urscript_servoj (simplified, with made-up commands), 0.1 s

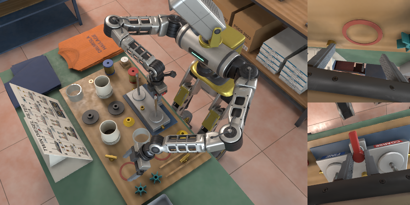R joints 105 32 -107 132 93 -75 106, 289 -84 92, 0 0 -100, 15 99 0, 25. L joints 87 31 -103 79 -110 39 -148, 632 101 62, 57 -30 -77, 48 88 0, 101. Torso joints 340. Base. Camera 849 550 1262, -37 -43 -82, -74 67 -2
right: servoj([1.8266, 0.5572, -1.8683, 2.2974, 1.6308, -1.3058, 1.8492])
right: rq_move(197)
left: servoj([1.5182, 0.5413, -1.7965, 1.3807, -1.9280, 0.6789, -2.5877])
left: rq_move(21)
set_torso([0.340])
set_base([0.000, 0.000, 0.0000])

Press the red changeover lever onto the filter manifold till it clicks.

right: servoj([1.8234, 0.5606, -1.8715, 2.2965, 1.6265, -1.3048, 1.8442])
right: rq_move(220)
set_base([0.000, 0.000, 0.0002])
